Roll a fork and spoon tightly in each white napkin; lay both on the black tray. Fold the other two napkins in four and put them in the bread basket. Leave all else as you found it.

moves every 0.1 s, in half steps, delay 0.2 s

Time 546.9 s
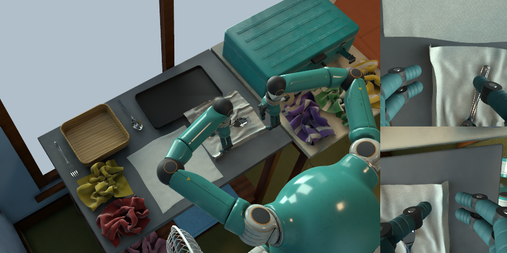C558 R590904510501600497552497415029t500476646i512523647m488522647e661851525 L540902483502600497448503585061t500545646i512466647m488468647e494849425

R500504498 L499500488t500488500i500505500m500504500e493492487
L499500490t500488500i500503500m500502500
R500502498 L501500492t500499500
R500504498 L501502492t500497499i500506499m500505499
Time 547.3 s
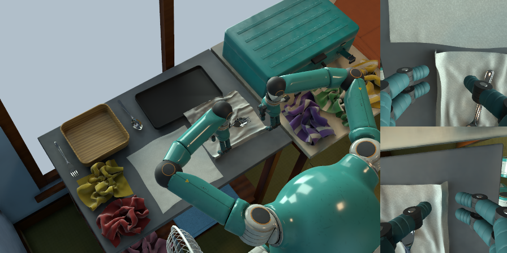C558 R590904510501600497552497415029t500476646i512523647m488522647e661851525 L539902479502600497448503585040t500532646i512474647m488475647e492848422

L500502494i500501500m500501500
R500502498 L500502494t500493499i500502499m500502499
R500504498 L500502494t500497500i500498500m500499500
L500504494t500501500i500499500
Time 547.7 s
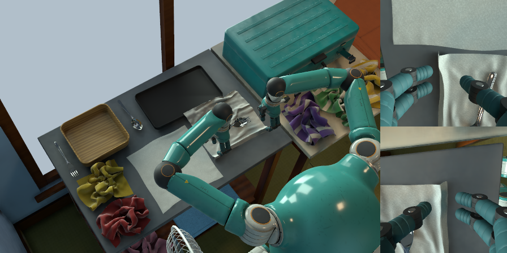C558 R590905510501600497552497415029t500476646i512523647m488522647e661852525 L539902478502600497448504585033t500528645i512478646m488478646e492848421

R500502500 L500506494t500499500i500502500m500501500
R500502498 L498506494i500499501m500499501
R500504498 L498506496t500497500i500501500m500501500
L500506496t500494499i500503499m500503499
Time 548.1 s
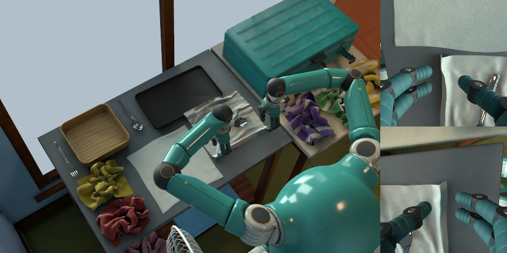C558 R590905510501600497552497415029t500476646i512523647m488522647e661852525 L539903477502600497448504585031t500526645i512478646m488478646e491848420

R500502498 L500508496t500499501i500499500m500499500
R500502498 L500508496
R500504498 L500508498t500502501
L500508498
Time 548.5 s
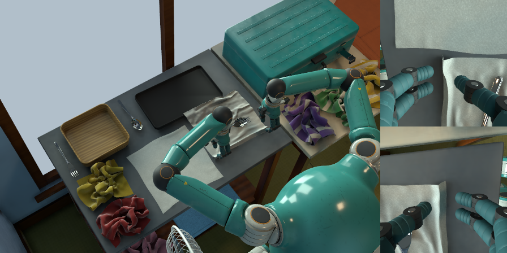C558 R590906509501600497552497415029t500476646i512523647m488522647e661852525 L539905476502600497448504585026t500523645i512479646m488479646e491849420

R500504498 L500510500
L500508500
hold
L500502498
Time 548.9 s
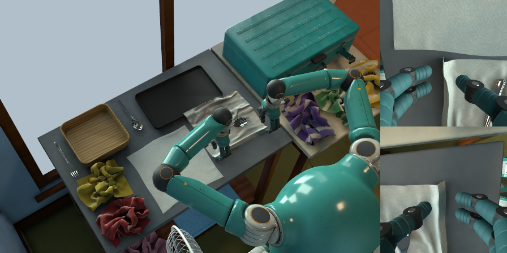C558 R590907509501600497552497415029t500476646i512523647m488522647e661853525 L539907476502600497448504585030t500524646i512477647m488477646e490850419

hold
hold
R500508502t500504500i500496500m500496499 L500508500t500496500i500504500m500504500
R500514502t500503499i500498500 L502514502t500497499i500502500m500502500
R500518500500500498500t500503500i500497500 L502516502502502500500t500493498i500505499m500504499
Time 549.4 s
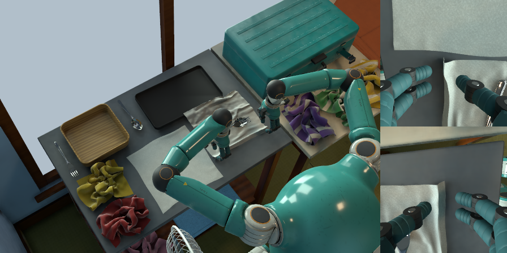C558 R590907509501600497552497415029t500476646i512523647m488522647e661853525 L539907475502600497448504585030t500524646i512477647m488477646e490850419

R500516500t500503499 L500516500t500499500i500501500m500501500
R498516502t500505499i500496499m500496499 L500516500t500497499i500503499m500502499
R498516502t500501500i500499500m500499500 L500516500t500501501i500501501m500501501
R500516502t500503499i500497499m500497499 L502518502t500498500i500502500m500501500
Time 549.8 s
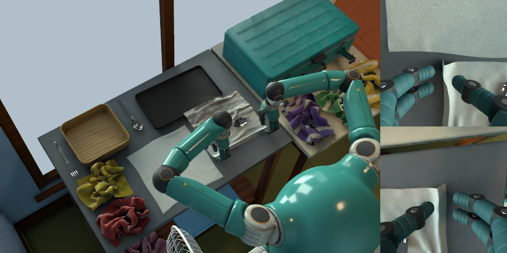C558 R590911509502600497552497415022t500480645i512520646m488519646e661854525 L539911475502600498449503586021t500519645i512481646m488480646e490852419

R500516502t500498501i500500501m500501501 L502518500500500502500t500495499i500504499m500503499
R500516500 L500516500t500500501i500499500m500501500
R500516500 L500514500i500499500
R500510500m500501500 L500510500t500503501m500499501
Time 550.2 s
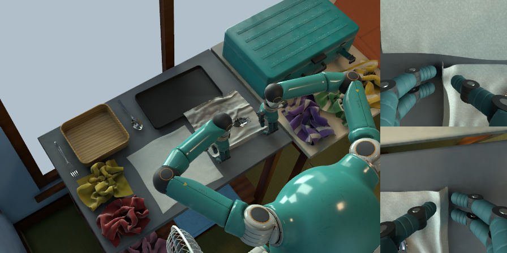C558 R590914509502600497552497415018t500482645i512518646m488517646e661856525 L540914476501600498449502586017t500517645i512484646m488482646e491854420

Lt500502500
hold
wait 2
R500502500 L500502500
R500504500 L500504500
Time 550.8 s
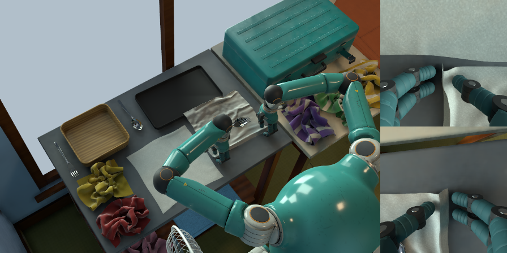C558 R590916509502600497552497415021t500480645i512518647m488519646e661857525 L540916476501600498449502586021t500520645i512482646m488481647e491855420

R500506500 L500506500
R500506500
L500506500
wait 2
Lt500501501
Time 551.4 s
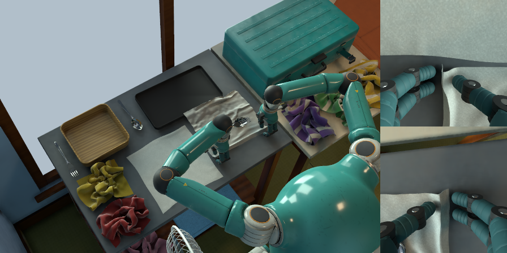C558 R589916510502600498552497415020t500481645i512518647m488519646e661858525 L539916476501600498449502586020t500519645i512482646m488481647e491855420

Rt500503500i500495499m500496500 Lt500497501i500503500m500504500
Rt500504500i500494499m500495500 Li500504500m500505500
Lt500496500m500505500
Rt500504500i500495500m500495500 L502504498t500495500i500504500m500505500
Rt500503500i500496500m500495500 Lt500495500i500504500m500505500
Rt500503501i500496500m500495500 Lt500495500i500504500m500505500
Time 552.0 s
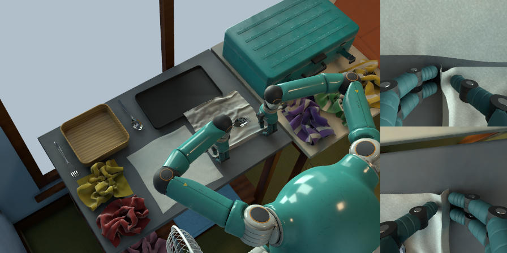C558 R589916510502600498552497415012t500484645i512514646m488515647e661858525 L539916476501600499449502586014t500516646i512485646m488485647e491855420

Rt500503501i500495500m500495500 Lt500495500i500504500m500505500
Rt500503501m500495500 Lt500496500i500504500m500505500
Rt500504500i500496500m500495500 Lt500496500i500504500m500505500
Rt500504500i500495500m500495500 Lt500496500i500504500m500505500
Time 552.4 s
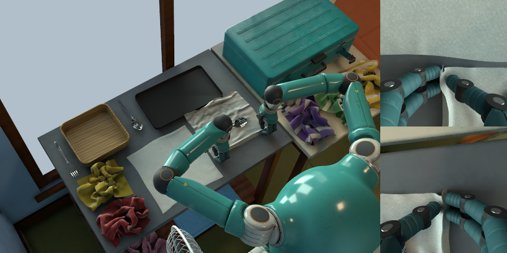C558 R589916510502600498552497415004t500488645i512509646m488510647e661858525 L540916476501600498449502586004t500511645i512489646m488491647e491855420

Rt500504500i500495500m500495500 Lt500496500i500505500m500505500
Rt500504500i500495500m500495500 L500506500t500496500i500505500m500506500
Rt500501500i500499500m500498500 L500506500t500499500i500505500
Rt500511495i500491496m500491496 L500506500i500506500
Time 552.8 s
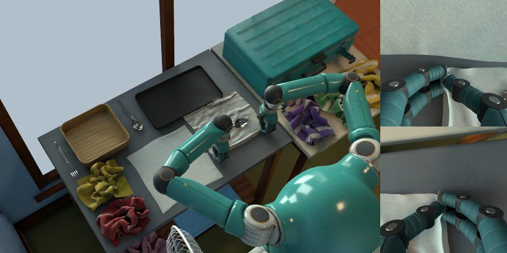C558 R589916510502600498552497415000t500492646i512505647m488505647e661858525 L540916476501600498449502586000t500508646i512493647m488494648e491855420

Rt500521489i500483491m500483491 L498506500t500492497i500506498m500507497
Rt500527484i500478488m500478488 L498504500t500482491i500513493m500515492
Lt500473484i500520488m500522488
Rm500479488 Lt500471482i500522487m500523486
Lt500472483m500523487
L500504500i500521488
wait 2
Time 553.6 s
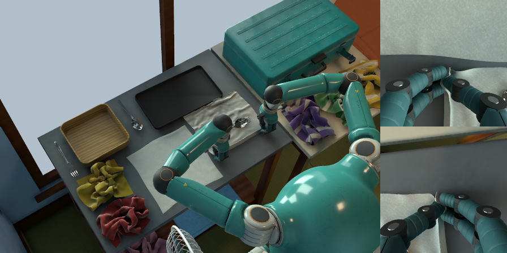C558 R589916510502600498552497415000t500493645i512503647m488503647e661858525 L540916476501600498449502586000t500507646i512495647m488496648e491855420

hold
hold
hold
L500506500
hold
L500504500
R502506500
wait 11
R502502498 L500500498
R504498496 L500496496
R504494494 L502494494498498498500
R505492492 L502492494
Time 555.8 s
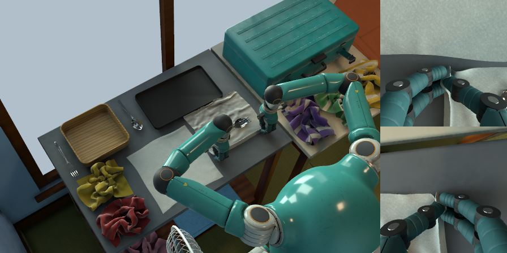C558 R589916509502600498552497415000t500493645i512503647m488503647e661858525 L540916476501600498449502586000t500507646i512496647m488496648e491855420

R505496492 L503496492
R507498492 L505498492
R507498490 L505498490
R507498488 L505498490
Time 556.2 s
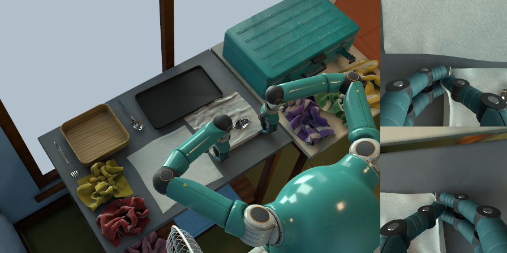C558 R590915508502600497552497415000t500493645i512503647m488503647e661857525 L540915474502600497448503585000t500507646i512496647m488496648e490855419

R507498487 L507498488
R509500485 L509500487
R511500483 L509500485
R511500483 L509500483
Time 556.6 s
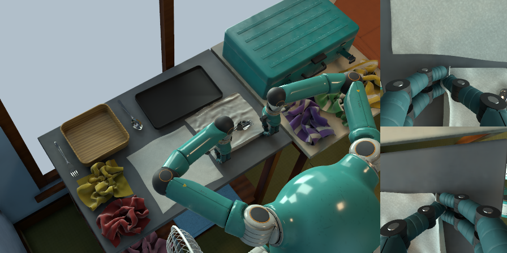C558 R592915506502600498552497415000t500493645i512503647m488503647e662857525 L542914472502600497448503585000t500507646i512496647m488496648e490855418

R511498483 L509498483
R512500481 L512500481
R514500479 L512500481
R516500477 L514500479
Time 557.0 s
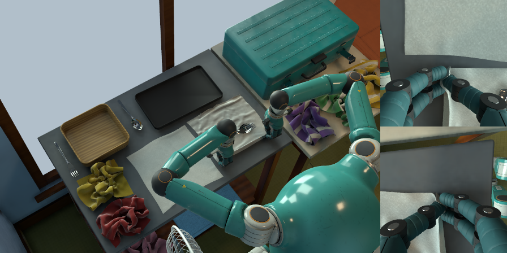C558 R594914502502600498552497415000t500493645i512503647m488503647e664857525 L544914469502600497448503585000t500507646i512496647m488496648e489855417

R516500475 L514500477
R514500477 L512500479
R509500485 L507500487
hold
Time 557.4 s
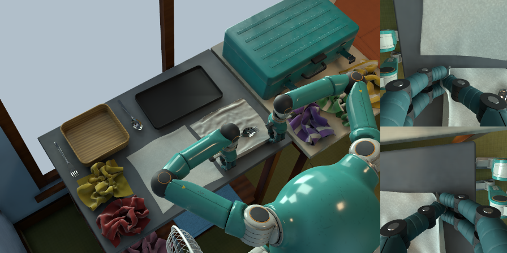C558 R597914497502600498552497415000t500493645i512503647m488503647e665857525 L546914464502600497448503585000t500507646i512496647m488496648e489855416

R500500500
hold
hold
hold
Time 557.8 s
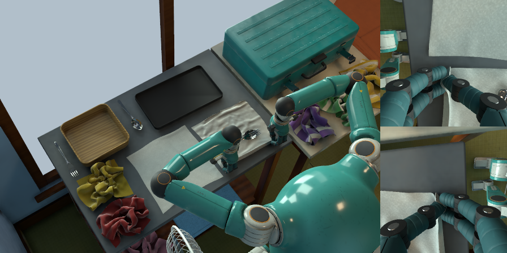C558 R598914495502600498552497415000t500493645i512503647m488503647e666857525 L547914462502600497448503585000t500507646i512496647m488496648e489855416

hold
hold
hold
hold
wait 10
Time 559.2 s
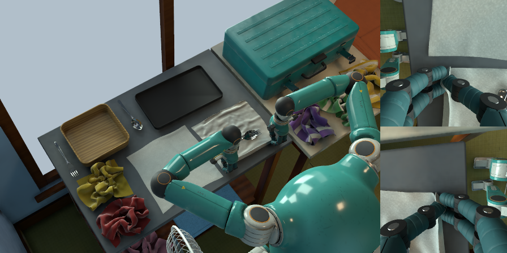C558 R598914495502600497552497415000t500493645i512503647m488503647e665857525 L547914462502600497448503585000t500507646i512496647m488496648e489855416

hold
hold
hold
hold
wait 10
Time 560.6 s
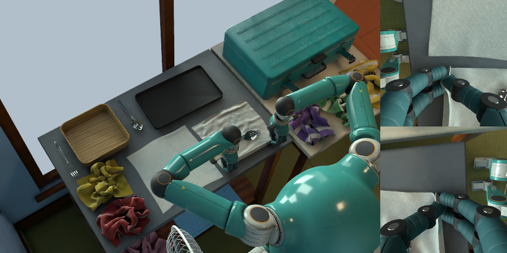C558 R598914495502600497552497415000t500493645i512503647m488503647e665857525 L547914462502600497448503585000t500507646i512496647m488496648e489855416

hold
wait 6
R498490502498500500500 L500488502498500500500
R496480504496500498500 L500478506496500498500
R496476506496500498500 L497474510496502498500
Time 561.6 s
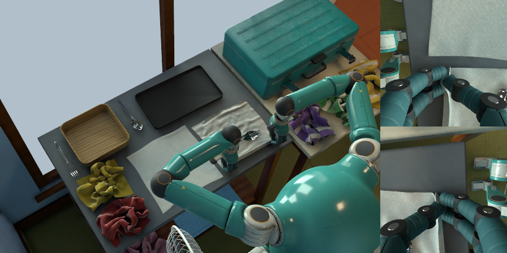C558 R598914495502600497552497415000t500493645i512503647m488503647e665857525 L547914462502600497448504585000t500507646i512496647m488496648e489855416

R493480508494500498500 L495476510496502498500
R493480512492500495500 L493478513492500497500
R491482513490500493500 L491480515490500495500
R491484515490500493500 L488480519490500493500
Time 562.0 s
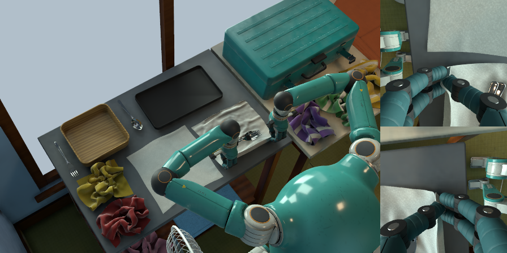C558 R597909496504600493552492415000t500493645i512503647m488503647e665855525 L547909464504600494449507586000t500507646i512496647m488496648e489852417

R489484517490500493500 L486480519488500493500
R488488519488500495500 L488486521488500493500
R488492519488500495500 L486490523490500493500
R488496519490500493500 L486496525490500493500
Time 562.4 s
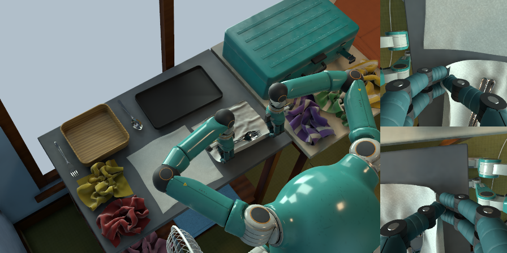C558 R595906500509599486551483416000t500493645i512503647m488503647e662854525 L544904468508599486449517585000t500507646i512496647m488496648e491851419

R486498519490500493500 L484500527490500495500
R488500521490500493500 L482502527490500495500
R486502521490500493500 L482500529488500493500
R486500521490500493500 L484500529488500493500
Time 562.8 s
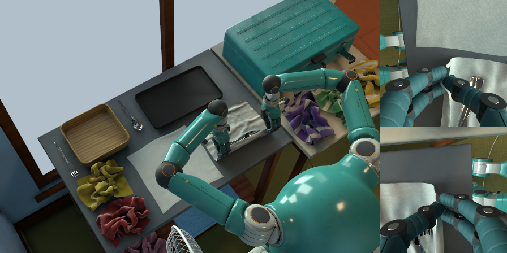C558 R593905504513597478550474417000t500493645i512503647m488503647e658855525 L541904473513597478450525583000t500507646i512496647m488496648e493852423

R488502519490500495500 L484502527490500495500
R490504519490500495500e482498499 L484504525492500495500e514494521
R491506517492500495500 L484508525492500495500e515490519
R489508517494500496500 L486512523494500498500e515490519
